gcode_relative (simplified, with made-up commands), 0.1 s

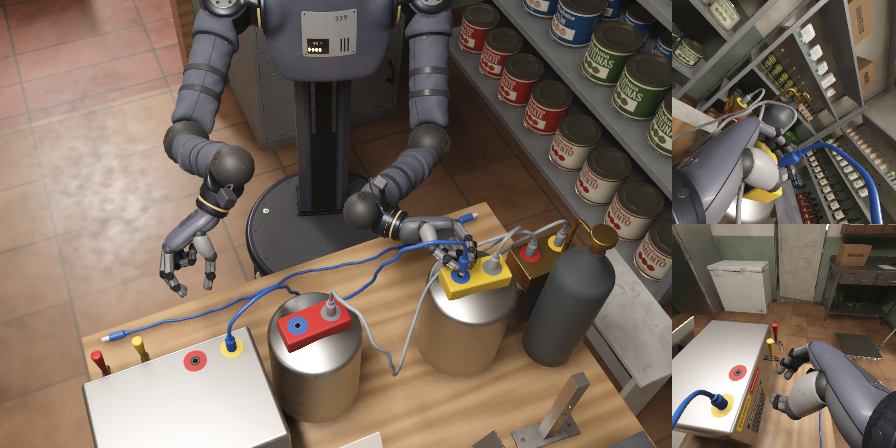R 731 -289 1091, 57 9 -82, 13 -99 -2, 28, tips 15 25 124, 24 68 125, 6 68 125, -10 40 66, -21 39 59. L 719 192 1088, 94 35 2, 35 -94 2, 12, tips 14 -32 124, 24 -59 125, 5 -59 125, -10 -43 56, -22 -42 51. Base. Camera 1423 -112 2165, -60 6 -80, 9 100 1

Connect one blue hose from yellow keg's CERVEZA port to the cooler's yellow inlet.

T1 G91 G1 X0.0 Y0.0 Z0.0 A0.0 B0.0 C0.0 S28.2
T2 G91 G1 X-0.7 Y-0.2 Z-2.3 A0.0 B0.0 C0.0 S0.0
